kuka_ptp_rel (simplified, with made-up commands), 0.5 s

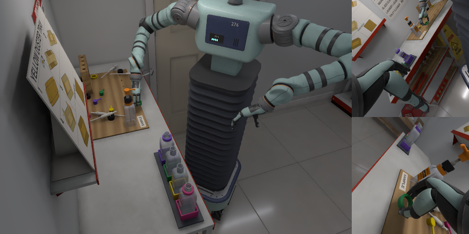R joints -24 61 -9 121 61 -46 12, 281 -356 59, 0 0 -100, 91 41 0, 32, tips 13 14 104, 17 60 105, 3 59 106. L joints 65 85 -90 131 79 -30 14, 336 209 183, 0 0 -100, -50 87 0, 81, tips 13 10 103, 18 -89 104, 3 -90 105. Torso joints 401. Base. Camera 1149 305 879, -68 -34 -65, -46 89 1

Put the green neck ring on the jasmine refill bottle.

R: PTP_REL {A1 10.51, A2 -13.65, A3 -7.79, A4 15.25, A5 -10.92, A6 -29.91, A7 26.21}
R: GRIP(17.4)
L: PTP_REL {A1 0.02, A2 -0.05, A3 0.01, A4 -0.02, A5 -0.01, A6 -0.04, A7 0.06}
